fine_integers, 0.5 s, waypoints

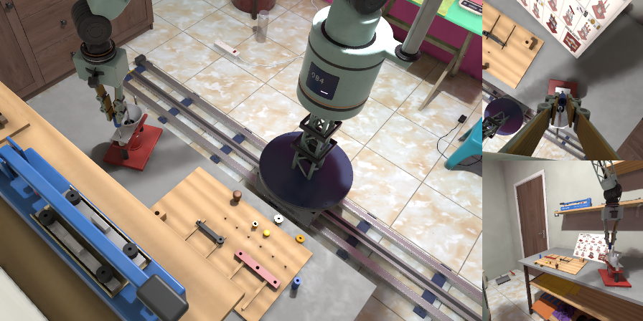R 804 -352 251, 0 0 -100, 43 -90 0, 20. Camera 1284 482 1262, -49 -34 -80, -65 76 7
80362,-35173,25071,-30625,-6966,30,1950

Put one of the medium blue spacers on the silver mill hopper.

80346,-35163,23217,-30618,-6968,24,1122
